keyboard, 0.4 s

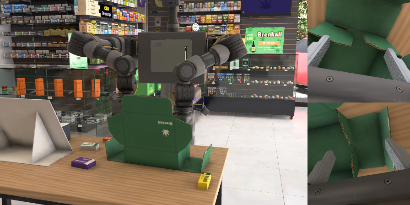R -127 377 1379, -3 95 -31, -93 9 36, 91. L 116 407 1281, 0 100 -2, -31 -2 -95, 99. Base. Camera 494, 0 18 98, 100 1 0

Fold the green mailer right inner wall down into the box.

R> a15 w27 i10 q1 l9 z19 L> r1 w1
